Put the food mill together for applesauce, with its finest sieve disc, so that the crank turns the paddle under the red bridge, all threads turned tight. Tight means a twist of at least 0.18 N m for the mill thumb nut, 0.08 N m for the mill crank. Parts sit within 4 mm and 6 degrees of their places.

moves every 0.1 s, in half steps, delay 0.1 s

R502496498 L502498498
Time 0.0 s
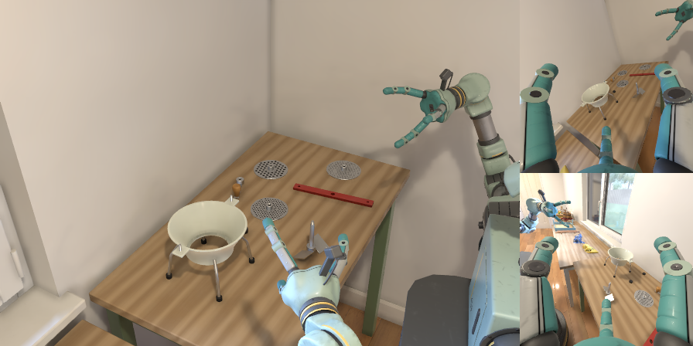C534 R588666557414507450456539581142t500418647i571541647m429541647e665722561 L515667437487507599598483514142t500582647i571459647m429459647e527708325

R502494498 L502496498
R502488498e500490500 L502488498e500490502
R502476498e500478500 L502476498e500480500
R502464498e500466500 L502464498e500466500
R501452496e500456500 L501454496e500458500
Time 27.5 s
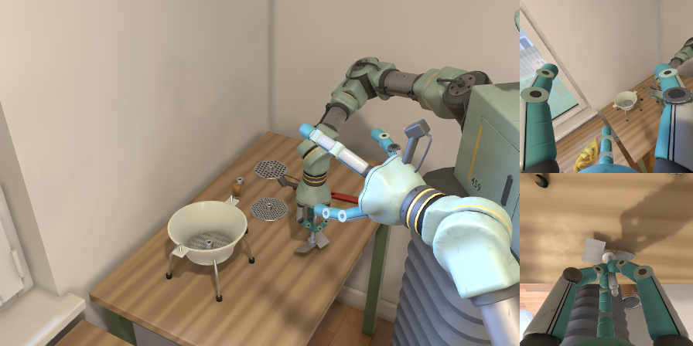C534 R532736540499600500586500551000t500497644i508504645m492504645e571655594 L527610422444507583581483556142t500582647i571459647m429459647e587651328

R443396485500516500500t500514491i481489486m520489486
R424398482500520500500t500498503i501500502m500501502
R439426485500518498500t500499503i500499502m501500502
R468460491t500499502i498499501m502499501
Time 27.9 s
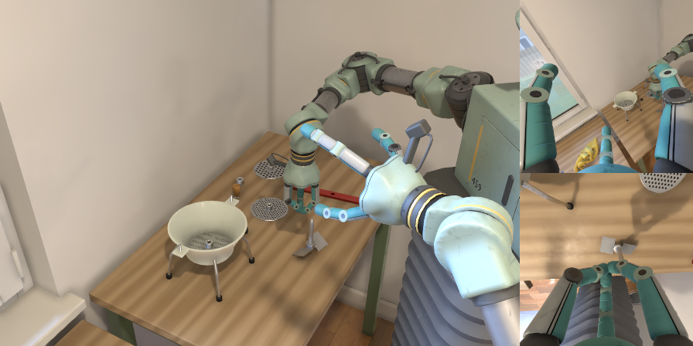C534 R522719537499600500590501543001t500496646i509505646m491505646e567651593 L527610422444507583581483556142t500582647i571459647m429459647e587651328

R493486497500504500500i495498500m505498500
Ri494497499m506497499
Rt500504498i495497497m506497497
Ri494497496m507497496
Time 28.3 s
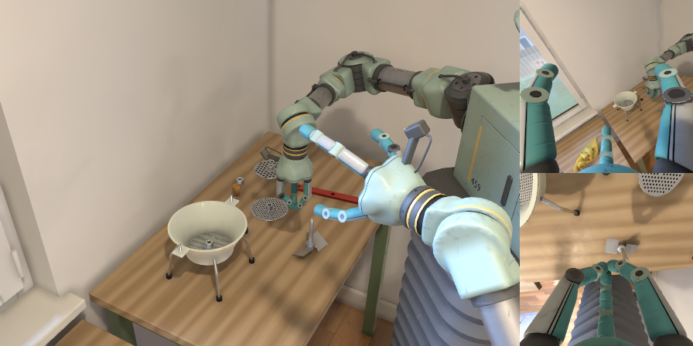C534 R520716537500600500592500540000t500495647i509504648m491504648e564650591 L527610422444507583581483556142t500582647i571459647m429459647e587651328

Ri494497496
hold
R513502504500506500500t500501499i497499498m503498497
R530510511500514500500t500490500i505503499m495503499
R550518521500520500500t500485499i513508499m487508499
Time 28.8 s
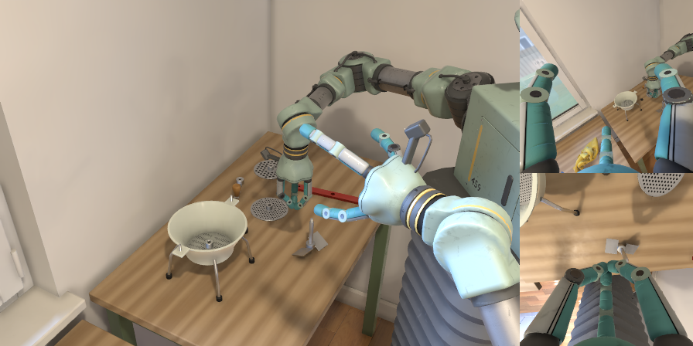C534 R520716537500600500592500539000t500495647i508505647m492504647e564650591 L527610422444507583581483556142t500582647i571459647m429459647e587651328

R561524527500526500500t500483500i513508500m487508500
R559524525500526500500t500487500
R550522523500522500500m495503500
R535514515500514500500i502501500
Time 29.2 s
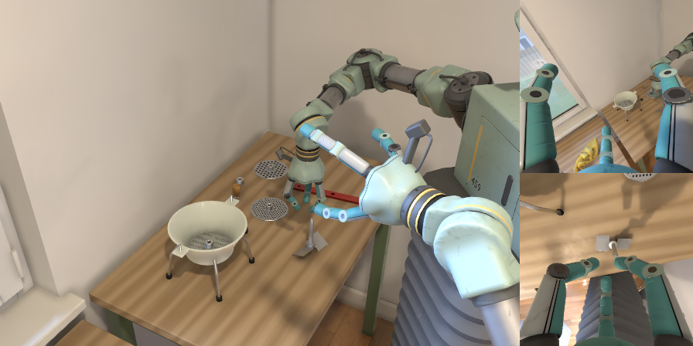C534 R529720541500600501596500527030t500477646i520512646m480512647e572649595 L527610422444507583581483556142t500582647i571459647m429459647e587651328

R519506507500508498500
hold
hold
hold
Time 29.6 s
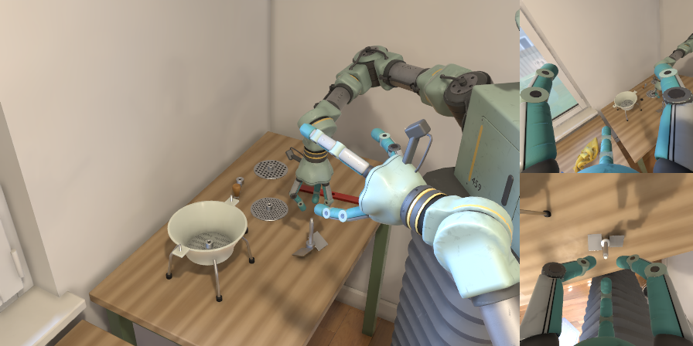C534 R533722543500600500598500520035t500474646i522513647m478513646e575649597 L527610422444507583581483556142t500582647i571459647m429459647e587651328

hold
hold
R502518498
R501540496
R501558496
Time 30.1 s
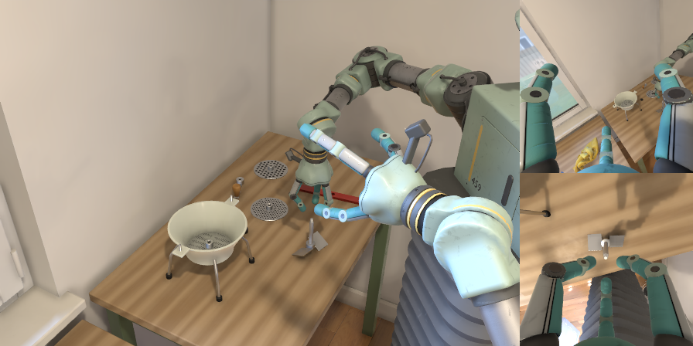C534 R533724543501600500598499520036t500474646i522513647m478513646e575649597 L527610422444507583581483556142t500582647i571459647m429459647e587651328

R502564498
R502566500
R504564499
R502556500
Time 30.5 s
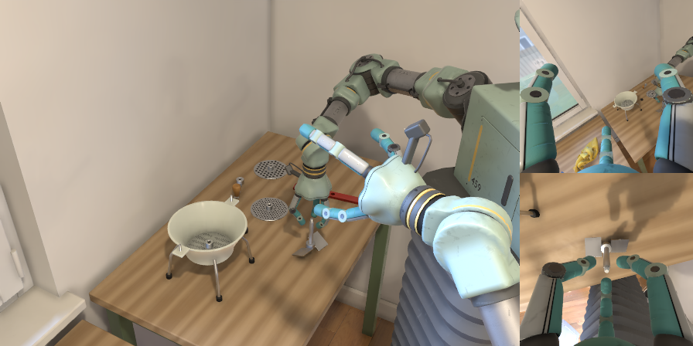C534 R533735542501600500598499520036t500474646i522513647m478513646e573654595 L527610422444507583581483556142t500582647i571459647m429459647e587651328

R502544500
R502526500500500502500
hold
hold
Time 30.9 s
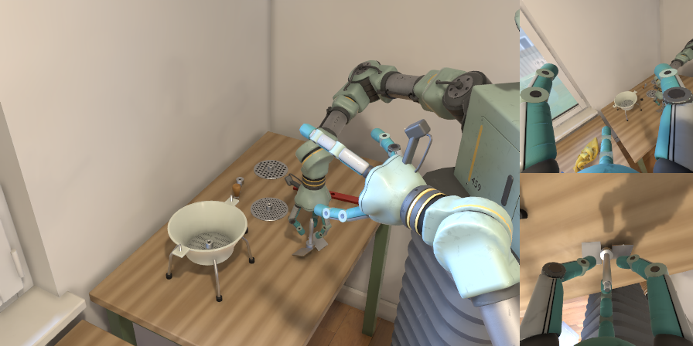C534 R533743542501600500598499520036t500474646i522513647m478513646e573658594 L527610422444507583581483556142t500582647i571459647m429459647e587651328

hold
Rt500504500i497498500m503498500
Rt500505500i496498500m504498500
Rt500505500i496498500m504498500
R502498502t500505500i496498500m504498500
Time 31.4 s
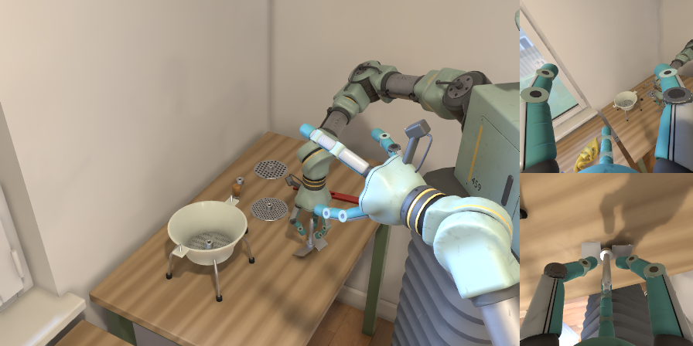C534 R533743542500600500598500520030t500477647i520512647m480512646e573658594 L527610422444507583581483556142t500582647i571459647m429459647e587651328

Rt500505500i496497500m504498500
Rt500505500i496497500m504498500
Rt500505500i496497500m504498500
Rt500505500i495498500m504498500
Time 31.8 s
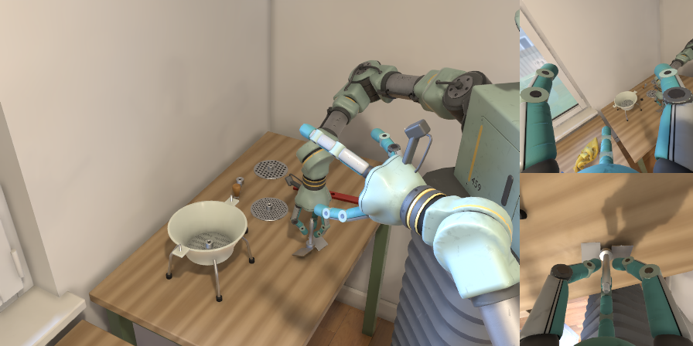C534 R533743542500600500598500520019t500483647i516509647m484509647e573658594 L527610422444507583581483556142t500582647i571459647m429459647e587651328

Rt500505500i495498500m504497500
Rt500500499i495498500m504497500
Rt500499500i498498500m504497500
Rt500501499m501500499
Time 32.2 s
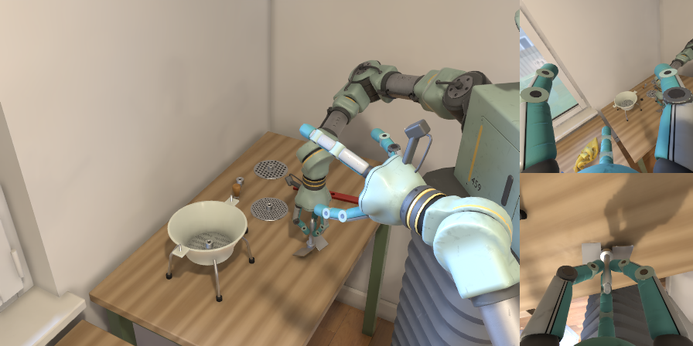C534 R533743542500600500598500520010t500488647i511507647m488507647e573658594 L527610422444507583581483556142t500582647i571459647m429459647e587651328

Rt500510496i489493493m511495493
Rt500516492i481489487m518490488
Rt500515492i480489487m518490488
hold
